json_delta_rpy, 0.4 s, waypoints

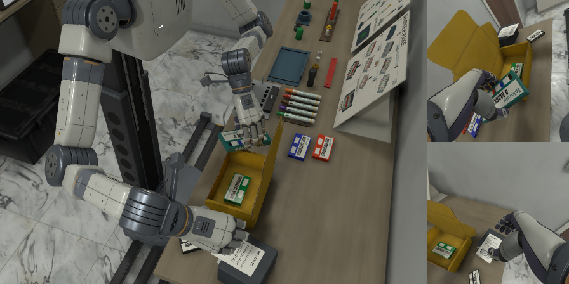R 519 -398 260, -9 52 -85, 98 17 0, 50, tips 15 15 124, 21 79 125, 4 79 125, -12 80 122, -27 82 109. L 384 -37 126, 0 0 -100, -78 63 0, 66, tips 15 -10 124, 21 -91 125, 4 -91 126, -12 -88 122, -28 -88 109. Base. Camera 720 -780 986, -34 58 -74, 86 51 0

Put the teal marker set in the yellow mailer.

{"right": {"position": {"x": 0.1, "y": 0.7, "z": 0.0}, "rotation": {"roll": 0.1, "pitch": 0.0, "yaw": 0.0}, "thumb": {"thumb_x": 0.1, "thumb_y": -0.6, "thumb_z": 0.1}, "index": {"index_x": 0.0, "index_y": 0.3, "index_z": 0.0}, "middle": {"middle_x": 0.0, "middle_y": -0.7, "middle_z": -0.5}, "ring": {"ring_x": 0.0, "ring_y": 0.8, "ring_z": 0.0}, "little": {"little_x": -0.2, "little_y": -0.2, "little_z": -0.3}}, "left": {"position": {"x": 13.1, "y": -61.9, "z": 0.0}, "rotation": {"roll": -0.1, "pitch": -0.1, "yaw": 30.9}, "grip": 0.54, "thumb": {"thumb_x": 0.6, "thumb_y": -13.6, "thumb_z": -1.1}, "index": {"index_x": -0.2, "index_y": 6.2, "index_z": 0.6}, "middle": {"middle_x": 0.1, "middle_y": 4.3, "middle_z": -0.2}, "ring": {"ring_x": 0.0, "ring_y": 0.5, "ring_z": 0.0}}, "base": {"forward": 0.0, "left": 0.1, "turn_left": 0.0}}
